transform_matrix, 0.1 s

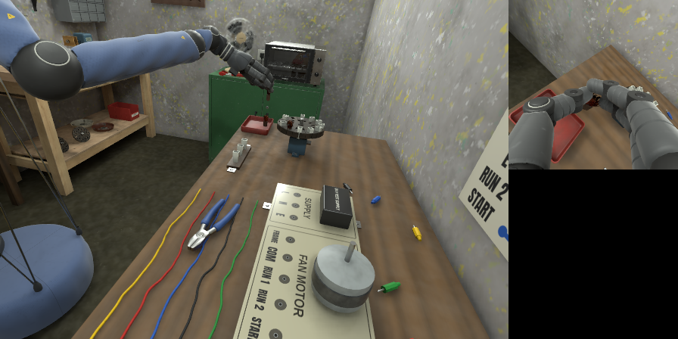R 1052 -211 181, 80 -23 -56, 1 -92 39, 0, tips 0 -12 175, 15 -1 174, -15 20 178. Base. Camera 597 -1157 407, 36 79 -49, 93 -37 8
matrix: 0.603 0.007 0.798 1.052 0.319 -0.919 -0.233 -0.211 0.731 0.395 -0.556 0.181; gripper: 0.000; thumb: 0.000 -0.012 0.175; index: 0.015 -0.001 0.174; middle: -0.015 0.020 0.178
base: 0.000 0.000 0.000

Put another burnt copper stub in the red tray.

matrix: 0.619 -0.031 0.785 1.042 0.298 -0.915 -0.271 -0.178 0.727 0.401 -0.557 0.150; thumb: 0.000 0.004 0.167; index: 0.015 -0.006 0.171; middle: -0.015 0.000 0.170
base: 0.000 0.000 0.001
